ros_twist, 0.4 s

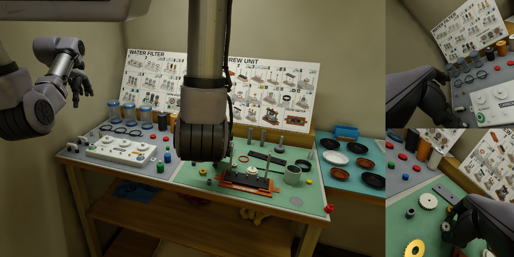R 356 -283 15, 2 0 -100, 97 -24 2, 8, tips 15 30 125, 22 62 126, 5 44 74, -11 40 66, -27 38 60. L 436 224 236, 0 0 -100, -100 0 0, 96, tips 15 12 123, 26 -105 124, 5 -106 125, -16 -106 122, -40 -102 103. Base. Camera -415 -207 569, 88 2 -47, 3 -100 1

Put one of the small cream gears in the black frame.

right_twist: {linear: {x: 0.000, y: 0.000, z: 0.000}, angular: {x: 0.00, y: 0.00, z: 0.00}}
right_gripper: {position: 0.000}
right_thumb: {thumb_x: 0.005, thumb_y: 0.036, thumb_z: -0.014}
right_index: {index_x: -0.003, index_y: -0.033, index_z: -0.017}
right_middle: {middle_x: 0.000, middle_y: 0.000, middle_z: -0.006}
right_ring: {ring_x: 0.000, ring_y: 0.000, ring_z: -0.008}
right_little: {little_x: 0.001, little_y: 0.000, little_z: -0.006}
left_twist: {linear: {x: 0.000, y: 0.000, z: 0.000}, angular: {x: 0.00, y: 0.00, z: 0.00}}
left_gripper: {position: 0.096}
left_thumb: {thumb_x: 0.000, thumb_y: 0.000, thumb_z: 0.000}
left_index: {index_x: 0.000, index_y: 0.000, index_z: 0.000}
left_middle: {middle_x: 0.000, middle_y: 0.000, middle_z: 0.000}
left_ring: {ring_x: 0.000, ring_y: 0.000, ring_z: 0.000}
left_little: {little_x: 0.000, little_y: 0.000, little_z: 0.000}
cmd_vel: {linear: {x: 0.000, y: 0.000}, angular: {z: 0.000}}
